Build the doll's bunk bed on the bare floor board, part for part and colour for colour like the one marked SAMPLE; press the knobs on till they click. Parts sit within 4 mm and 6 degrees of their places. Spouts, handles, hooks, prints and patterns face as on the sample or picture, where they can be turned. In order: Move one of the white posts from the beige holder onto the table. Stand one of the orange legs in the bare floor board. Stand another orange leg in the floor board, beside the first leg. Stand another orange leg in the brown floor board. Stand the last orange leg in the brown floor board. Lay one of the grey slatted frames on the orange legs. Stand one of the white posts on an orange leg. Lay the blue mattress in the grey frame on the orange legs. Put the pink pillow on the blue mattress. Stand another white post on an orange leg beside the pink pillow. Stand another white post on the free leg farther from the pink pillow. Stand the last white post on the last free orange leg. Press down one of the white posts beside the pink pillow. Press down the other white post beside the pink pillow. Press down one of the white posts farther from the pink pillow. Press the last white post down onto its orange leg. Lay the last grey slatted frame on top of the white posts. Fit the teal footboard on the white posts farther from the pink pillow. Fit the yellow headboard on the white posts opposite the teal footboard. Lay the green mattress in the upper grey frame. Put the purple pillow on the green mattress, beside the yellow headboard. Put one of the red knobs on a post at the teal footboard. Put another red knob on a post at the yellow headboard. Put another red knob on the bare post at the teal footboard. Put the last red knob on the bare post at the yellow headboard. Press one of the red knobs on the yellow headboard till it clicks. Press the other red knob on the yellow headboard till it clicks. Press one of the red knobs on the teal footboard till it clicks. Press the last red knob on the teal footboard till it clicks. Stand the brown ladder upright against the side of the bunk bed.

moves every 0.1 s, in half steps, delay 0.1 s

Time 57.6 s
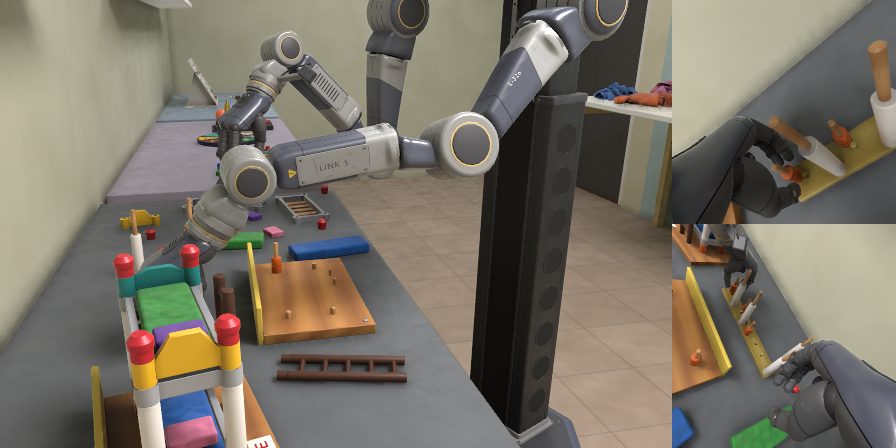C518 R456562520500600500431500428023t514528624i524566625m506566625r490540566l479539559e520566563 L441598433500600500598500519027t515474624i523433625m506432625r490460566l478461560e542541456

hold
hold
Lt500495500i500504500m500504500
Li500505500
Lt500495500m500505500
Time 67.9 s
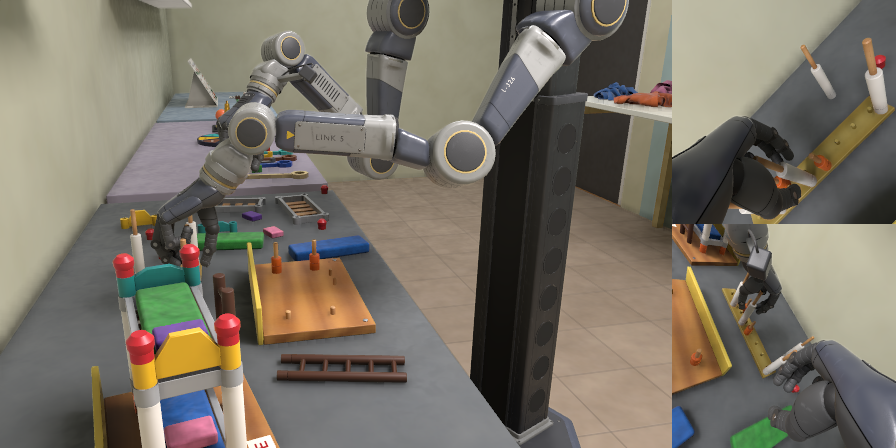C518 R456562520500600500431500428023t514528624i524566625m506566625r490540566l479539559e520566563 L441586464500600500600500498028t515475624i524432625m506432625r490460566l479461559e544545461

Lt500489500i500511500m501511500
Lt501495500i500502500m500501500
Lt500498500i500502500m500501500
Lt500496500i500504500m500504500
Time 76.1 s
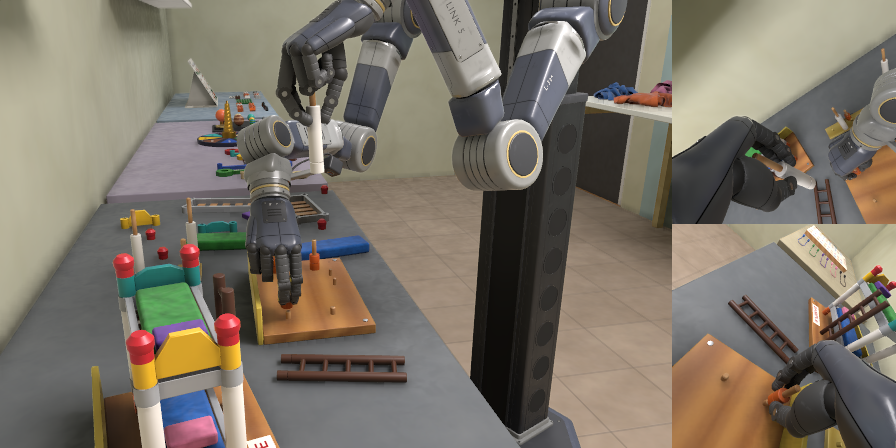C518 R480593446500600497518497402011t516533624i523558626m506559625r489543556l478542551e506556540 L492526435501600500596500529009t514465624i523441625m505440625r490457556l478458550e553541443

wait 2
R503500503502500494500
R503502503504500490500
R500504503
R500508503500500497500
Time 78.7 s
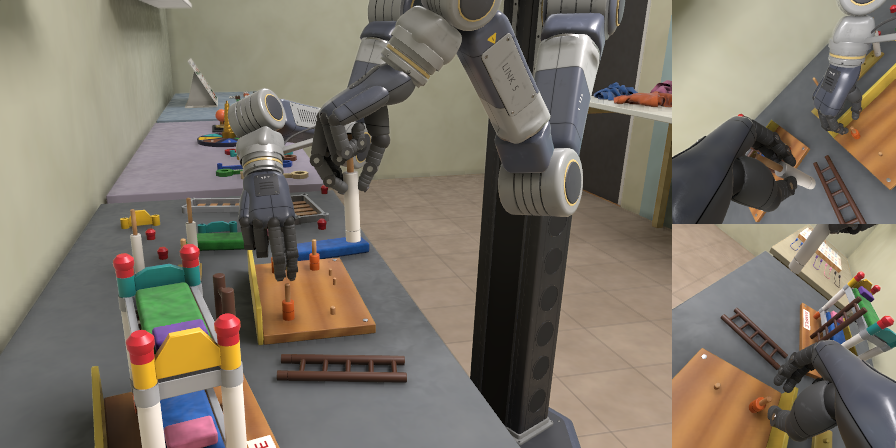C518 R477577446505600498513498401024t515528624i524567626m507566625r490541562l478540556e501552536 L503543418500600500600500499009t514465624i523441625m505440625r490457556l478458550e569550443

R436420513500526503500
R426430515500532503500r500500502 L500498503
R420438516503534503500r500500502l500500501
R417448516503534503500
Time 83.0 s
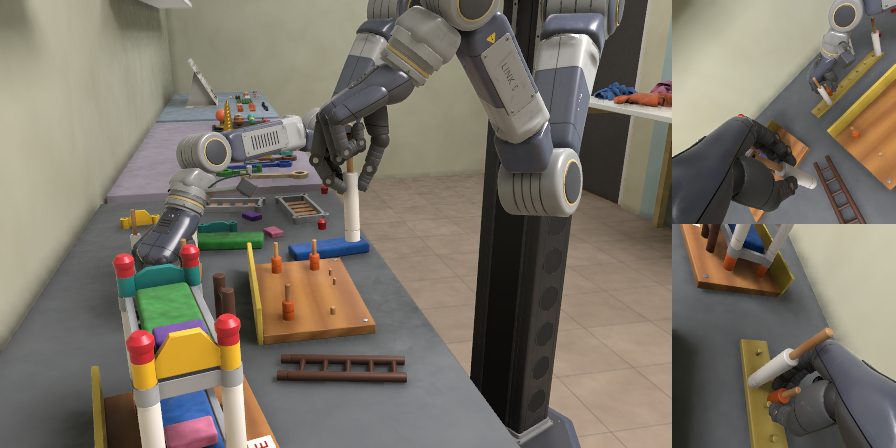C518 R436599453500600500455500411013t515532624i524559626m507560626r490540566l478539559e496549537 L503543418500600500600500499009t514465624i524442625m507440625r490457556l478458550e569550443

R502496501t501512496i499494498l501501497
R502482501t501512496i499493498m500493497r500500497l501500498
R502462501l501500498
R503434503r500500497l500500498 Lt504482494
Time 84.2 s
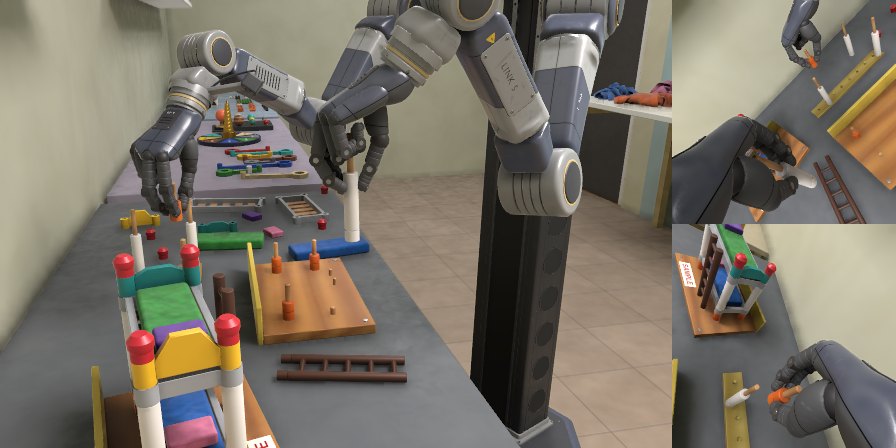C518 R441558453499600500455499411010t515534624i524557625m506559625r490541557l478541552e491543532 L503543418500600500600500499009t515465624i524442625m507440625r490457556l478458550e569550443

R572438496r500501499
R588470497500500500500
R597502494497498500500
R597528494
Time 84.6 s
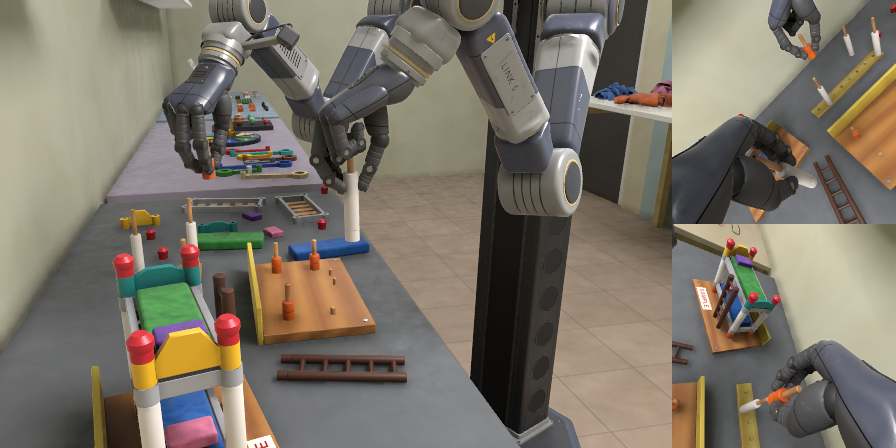C518 R456545452499600499455499411010t515534624i524557625m506559625r490542556l478541551e494542529 L503543418500600500600500499009t515465624i524442625m507440625r490457556l478458550e569550443

R593542496500500500500
R590552496
R588558497
R579566497
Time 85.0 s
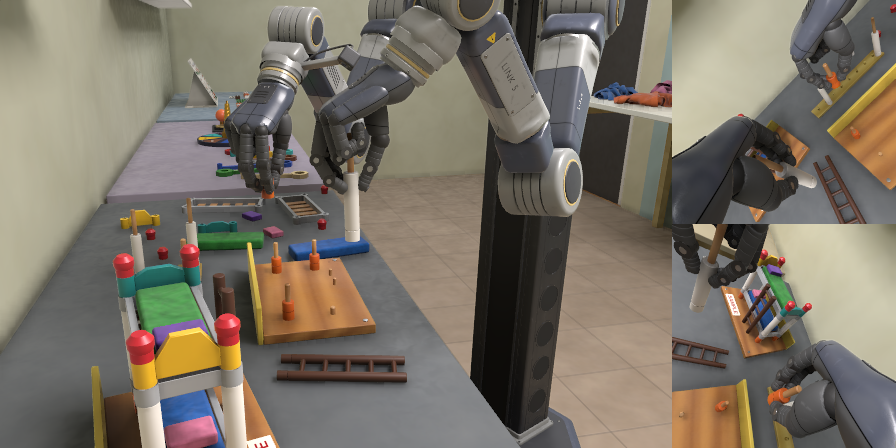C518 R479555450499600499456498410010t515534624i524557625m506559625r490542556l478541551e506553534 L503543418500600500600500499009t515465624i524442625m507440625r490457556l478458550e569550443

R568572498
R551568499498500499500
R537564500
R527564499
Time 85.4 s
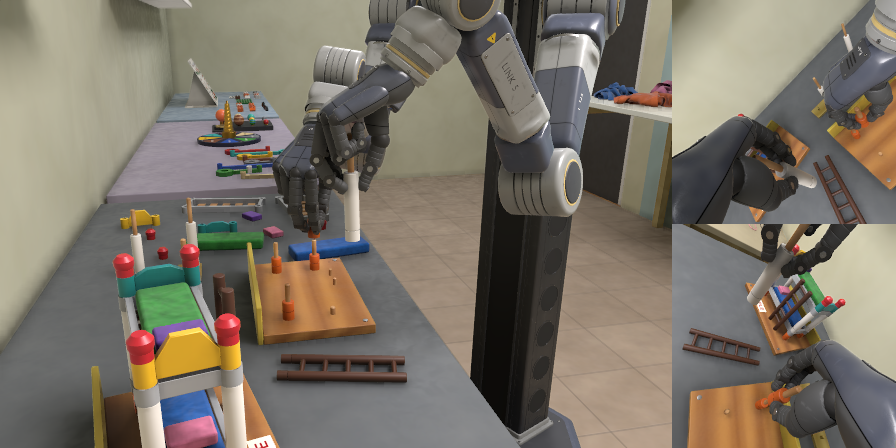C518 R492568449499600498456498410010t515534624i524557625m506559625r490542556l478541551e512558540 L503543418500600500600500499009t515465624i524442625m507440625r490457556l478458550e569550443

R521564500499500502500
R516566500
R511564502
R506554502
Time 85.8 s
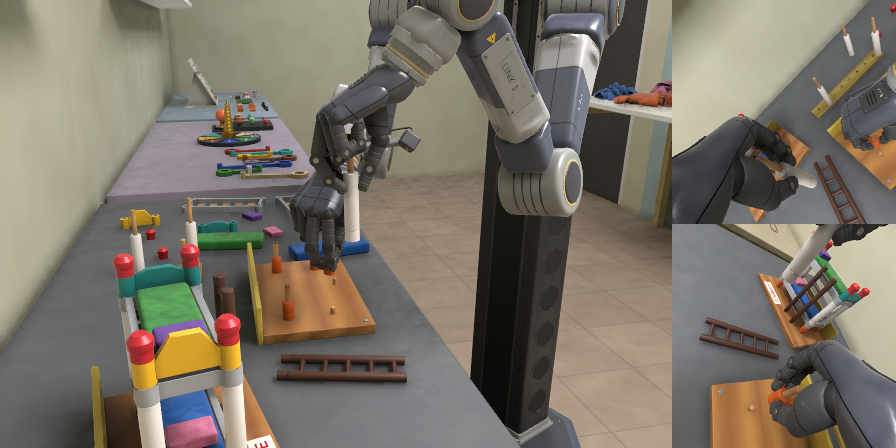C518 R496583449499600498456498410010t515534624i524557625m506559625r490542556l478541551e517562545 L503543418500600500600500499009t515465624i524442625m507440625r490457556l478458550e569550443

R502542504
R500524503 Lt502482493i498511496m499508496
R500510503
hold
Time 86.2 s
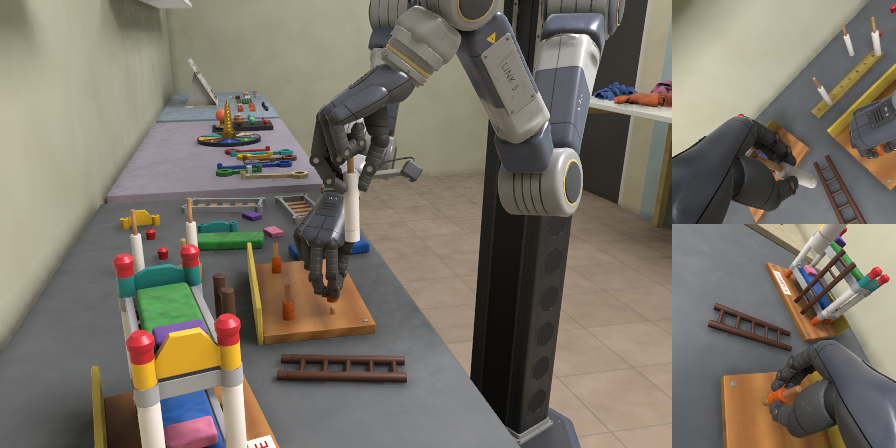C518 R497592449499600498456498410010t515534624i524557625m506559625r490542556l478541551e519563549 L503543418500600500600500499009t515465624i524442625m507440625r490457556l478458550e569550443

hold
hold
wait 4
R497500503498500499500
R497504503498500496500
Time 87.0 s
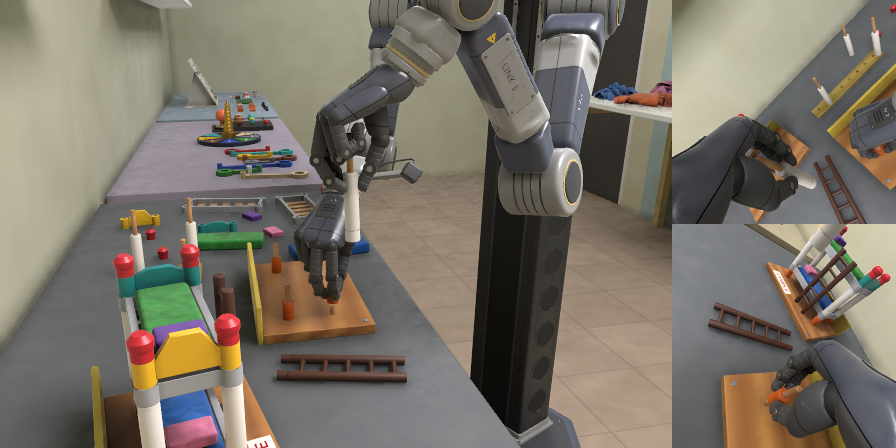C518 R497593449499600498456497410010t515534624i524557625m506559625r490542556l478541551e519563549 L503543418500600500600500499009t515465624i524442625m506441625r490457556l478458550e569550443

R499506504
R500508503
R502512501
R502514501
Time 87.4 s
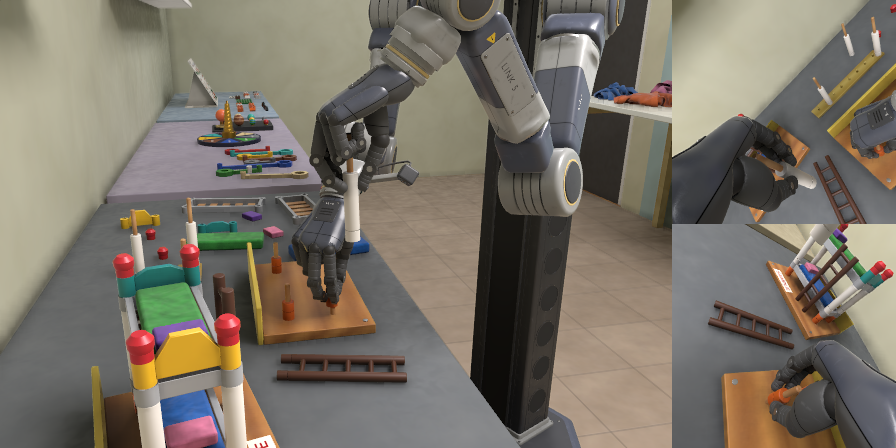C518 R497594449500600497455498411010t515534624i524557625m506559625r490542556l478541551e519563549 L503543418500600500600500499009t515465624i524442625m506441625r490457556l478458550e569550443

R500516503
R500514503t500510497i498495498m500494498r499501499
R500508503t499508498i499496499m500495498
hold
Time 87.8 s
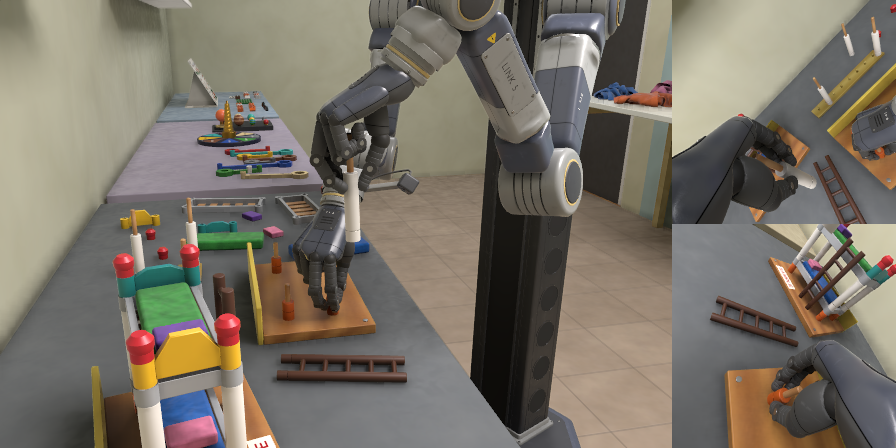C518 R497597449500600497455498410010t515533624i524558625m506559625r490542556l478541551e519563550 L503543418500600500600500499009t515465624i524442625m506441625r490457556l478458550e569550443

hold
Rt500504499i499498499m500497499
Rt500501500i499500500m500500501
Rt500499500i500502500m500502500
Rt500497500i500503500m500503500
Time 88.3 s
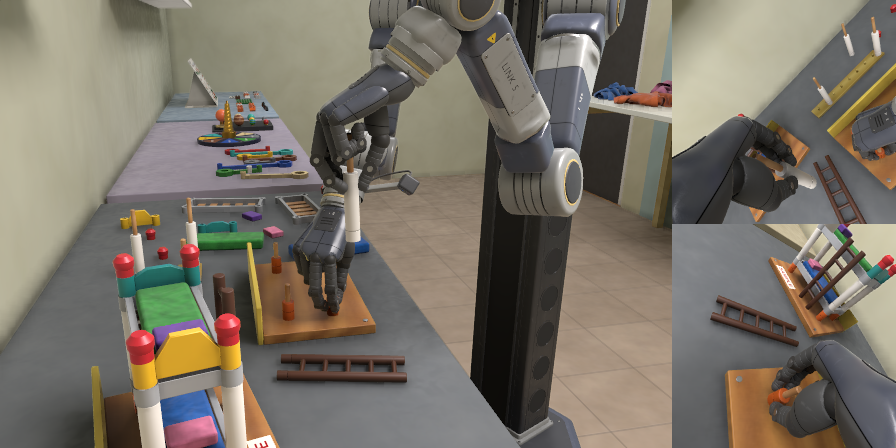C518 R497598449500600497455498410012t515532624i523559625m507560626r489543556l478541551e519563550 L503543418500600500600500499009t515465624i524442625m506441625r490457556l478458550e569550443

Rt500496499i500504499m500504499
Rt500496500i500504500m500504500
Rt500499500m500504500r500500501
Rt500499500i500504500r500499502l500499501
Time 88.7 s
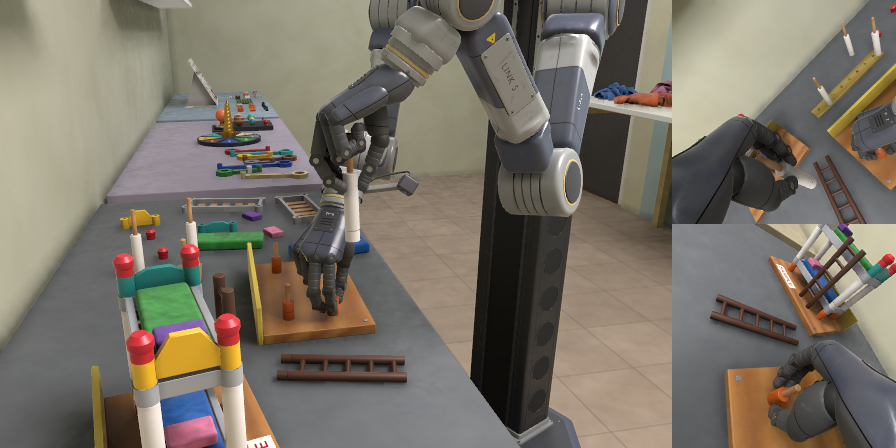C518 R497598449500600497455498411021t515528624i524563625m507565625r489543556l478541551e519564550 L503543418500600500600500499009t515465624i524442625m506441625r490457556l478458550e569550443

R502490501r500498506l501498505 Lt501483494
R502474501t500499500i500502500r500499504l501499504
R500452506t500499501r500499506l501499506
R498432511r500499505
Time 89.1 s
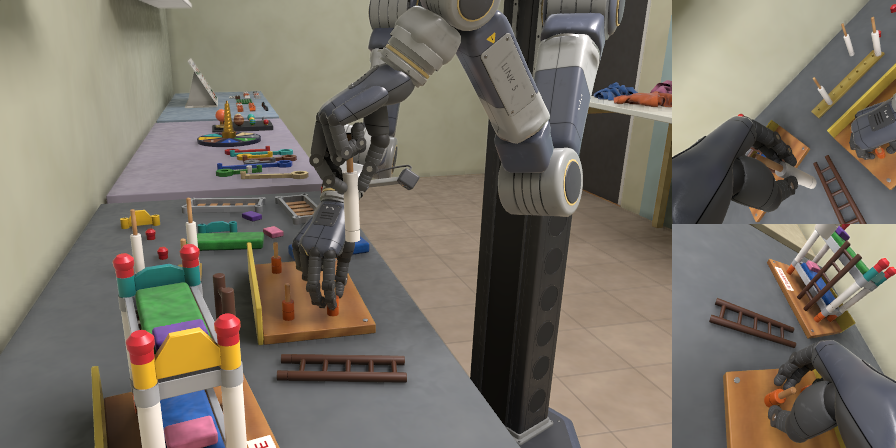C518 R497593450500600497455498410024t515528624i524566625m507566625r490541561l478540555e519563549 L503543418500600500600500499009t515465624i524442625m506440625r490457556l478458550e569550443

R495436530500504500500t500490500i500509500m500509500l500499504
R494456556500508500500t500482500i500518500m500518500r500500502l500500502
R492480580500512500500t500475500i500525500m500525500r500500501
R487498597501516498500t500475500i500525500m500525500
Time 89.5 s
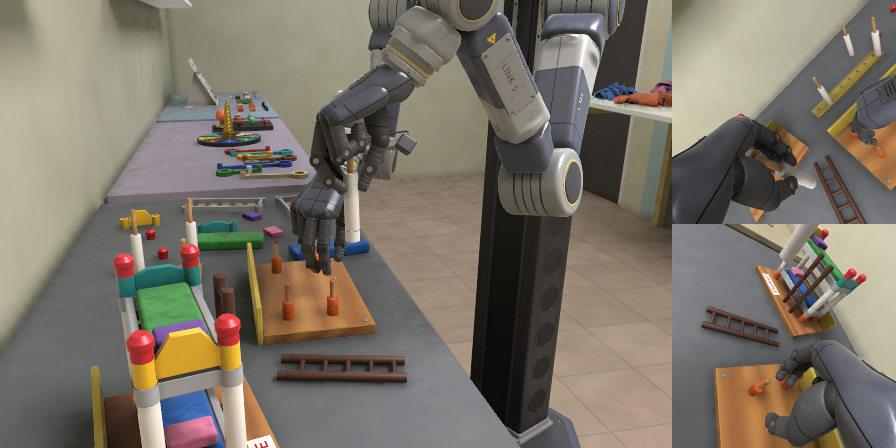C518 R495583460500600497451497413055t515512625i524582626m507582626r490540565l478539559e521565555 L503543418500600500600500499009t515465624i524442625m506440625r490457556l478458550e569550443

R486506607503516500500
R485508609502516501500
R486510607500516500500
R486510607501516498500
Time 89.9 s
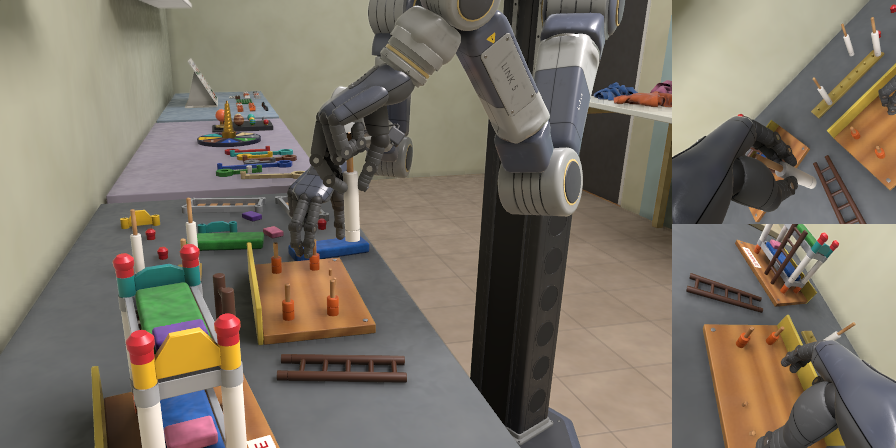C518 R492584483500600497440498420089t515495624i524599625m507599625r490540566l478539559e532567572 L503543418500600500600500499009t515465624i524442625m506440625r490457556l478458550e569550443

R486508607503518500500
R486508607502518501500
R486508607502516501500
R486508607501516498500
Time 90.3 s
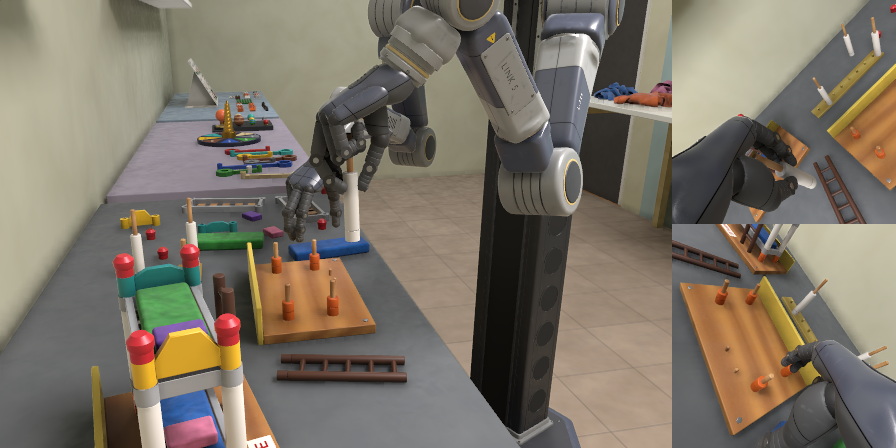C518 R489586507500600498430498428089t515495624i524599625m507599625r490540566l478539559e548564587 L503543418500600500600500499009t515465624i524442625m506440625r490457556l478458550e569550443

R486508607501516498500
R486508607502516501500
R486508607502516501500
R486508607501518498500
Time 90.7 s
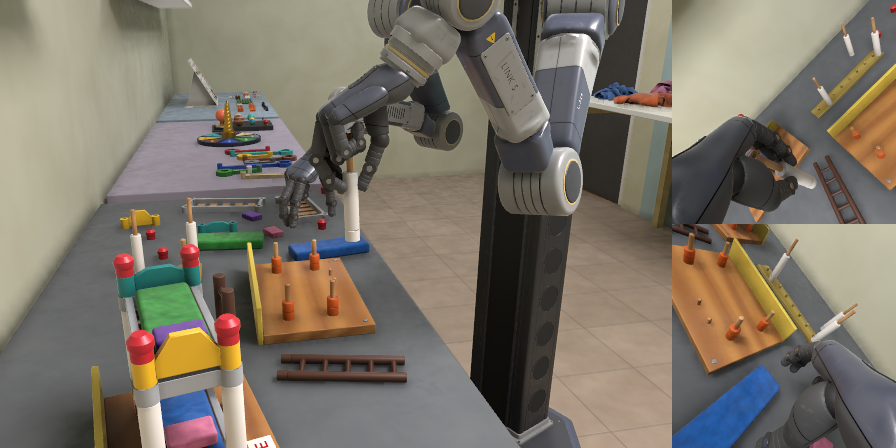C518 R486588530500600498422499437089t515495624i524599625m507599625r490540566l478539559e564555596 L503543418500600500600500499009t515465624i524442625m506440625r490457556l478458550e568550443

R486508607501518498500
R486508607502516501500
R486508607502516501500
R486508607501516498500
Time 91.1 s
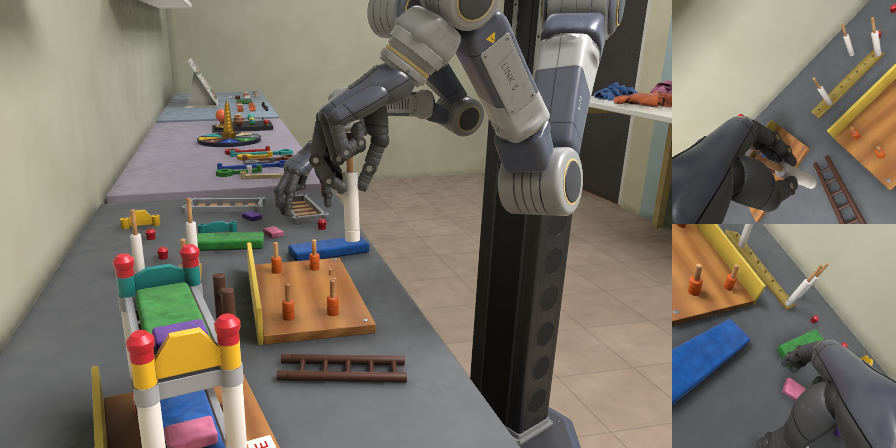C518 R482590553500600499415499448089t515495624i524599625m507599625r490540566l478539559e575547599 L503543418500600500600500499009t515465624i524442625m506440625r490457556l478458550e568550443

R488510606501516498500
R488510606500518500500
R486508607500518500500
R486506607502516501500
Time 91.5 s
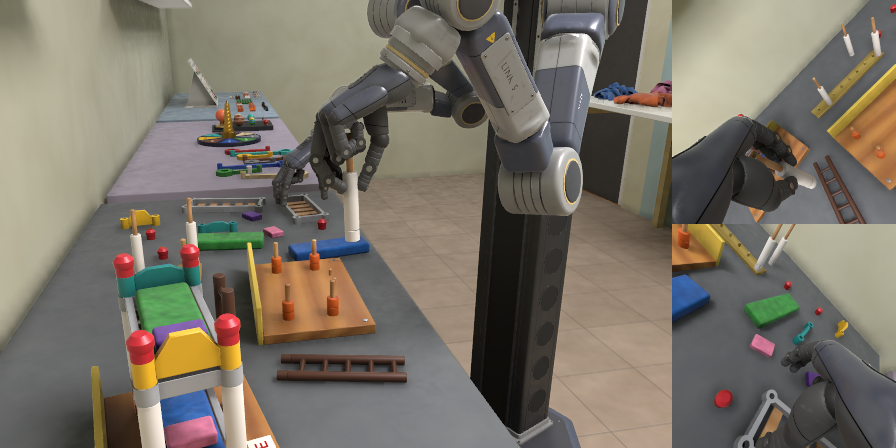C518 R479592576500600499409500459089t515495624i524599625m507599625r490540566l478539559e578542601 L503543418500600500600500499009t515465624i524442625m506440625r490457556l478458550e568550443

R488508596503514500500
R490506579501512498500
R494510556500510500500
R498516530
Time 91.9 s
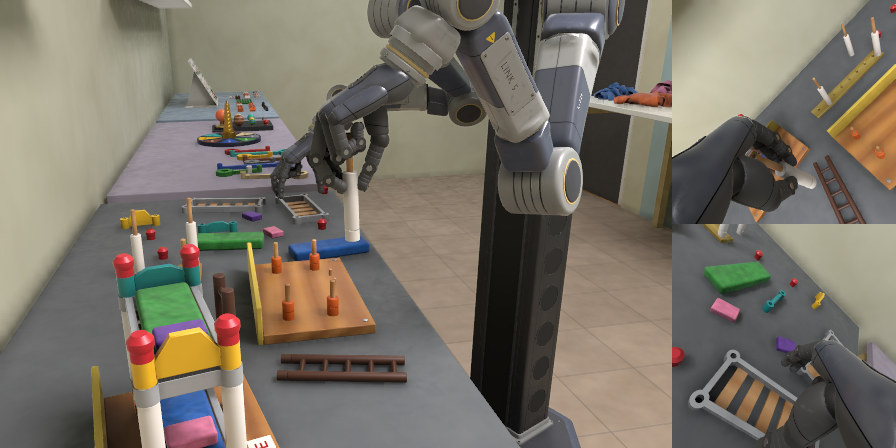C518 R477593594501600499405500468089t515495624i524599625m507599625r490540566l478539559e578542603 L503543418500600499600500499009t515465624i524442625m506440625r490457556l478458550e568550443

R501516511
R502508501
hold
hold
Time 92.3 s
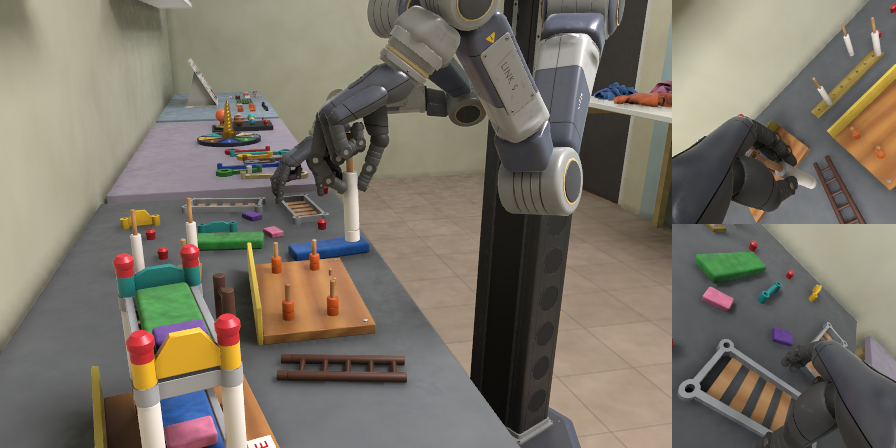C518 R477596595500600500405500468089t515495624i524599625m507599625r490540566l478539559e578542603 L503543418500600499600500499009t515465624i524442625m506440625r490457556l478458550e568550443

hold
hold
R501500498
hold
Lt503482494i497512495m500509496
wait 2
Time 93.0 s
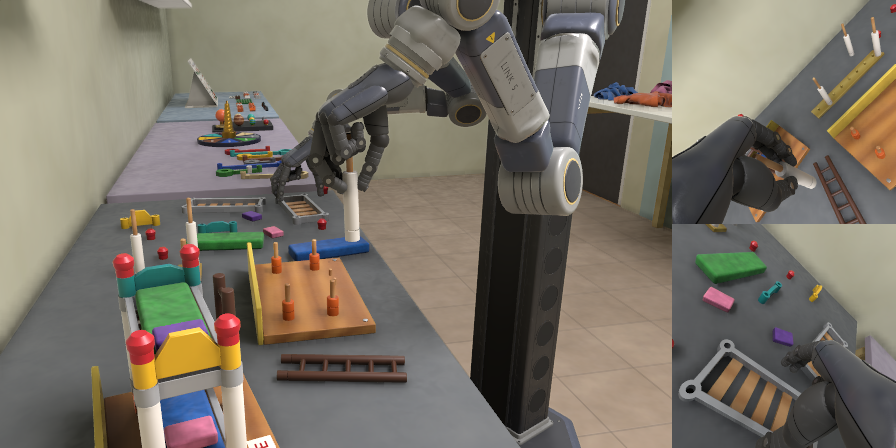C518 R477596595500600500405500468089t515495624i524599625m507599625r490540566l478539559e578542603 L503543418500600499600500499009t515465624i524442625m506441625r490457556l478458550e568550443

R503510500
R503520500500502500500
R503524500
R504524498
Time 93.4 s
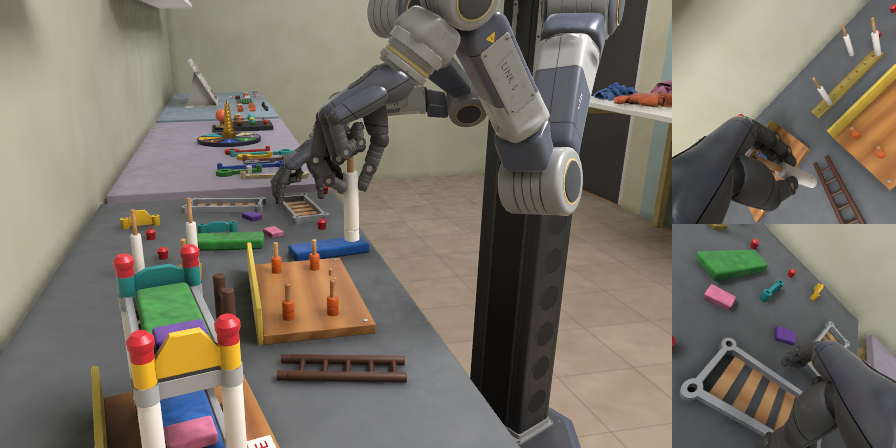C518 R477598595500600500405500469089t515495624i524599625m507599625r490540566l478539559e578542602 L503543418500600499600500499009t515465624i524442625m506441625r490457556l478458550e568550443

R503522500502500501500
R502518501
R502512501
hold
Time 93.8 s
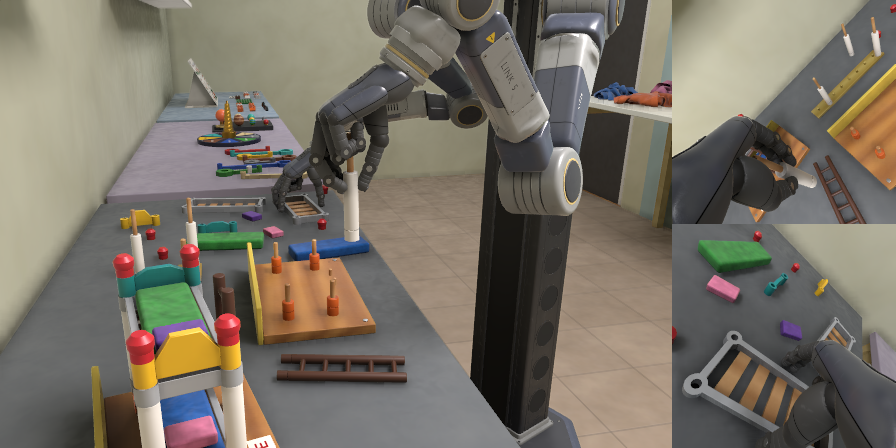C518 R477603595500600500405500469089t515495624i524599625m507599625r490540566l478539559e578543601 L503543418500600499600500499009t515465624i524442625m506441625r490457556l478458550e568550443

hold
Rt500504500i500496500m500496500
Rt500505500i500495500m500495500
Rt500505500
Rt500505500i500496500m500495500
